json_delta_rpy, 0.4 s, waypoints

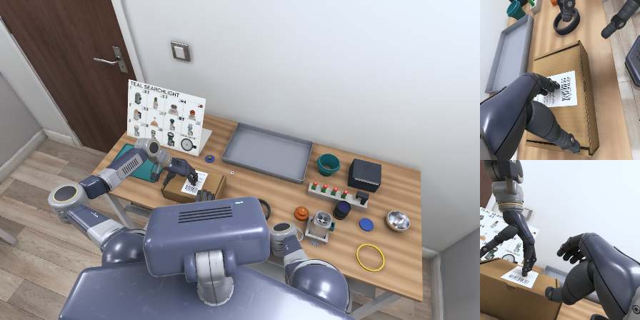R 408 168 146, 82 23 -53, 56 -13 82, 60, tips 15 9 124, 21 84 125, 4 84 125, -12 84 122, -28 87 110. L 505 280 98, -4 15 -99, -29 94 15, 96, tips 15 12 123, 21 -105 125, 5 -107 125, -13 -107 122, -28 -104 102. Base. Camera -105 -59 1123, 60 9 -80, 17 -99 1

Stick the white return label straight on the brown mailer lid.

{"right": {"position": {"x": -4.3, "y": -54.0, "z": 25.2}, "rotation": {"roll": 0.1, "pitch": -0.1, "yaw": -0.2}, "thumb": {"thumb_x": 0.1, "thumb_y": 0.5, "thumb_z": -0.1}, "index": {"index_x": 0.0, "index_y": 0.2, "index_z": 0.0}, "middle": {"middle_x": 0.0, "middle_y": 0.3, "middle_z": 0.0}, "ring": {"ring_x": 0.0, "ring_y": 0.3, "ring_z": 0.0}}, "left": {"position": {"x": -17.4, "y": 2.4, "z": 20.3}, "rotation": {"roll": 0.3, "pitch": 0.1, "yaw": 0.0}, "thumb": {"thumb_x": -0.1, "thumb_y": -0.5, "thumb_z": 0.4}, "index": {"index_x": -0.1, "index_y": -0.7, "index_z": 0.1}, "middle": {"middle_x": -0.6, "middle_y": 0.2, "middle_z": 0.1}, "ring": {"ring_x": 0.1, "ring_y": 0.5, "ring_z": -0.4}, "little": {"little_x": 0.2, "little_y": 0.4, "little_z": -0.2}}, "base": {"forward": 0.1, "left": 0.1, "turn_left": 0.0}}
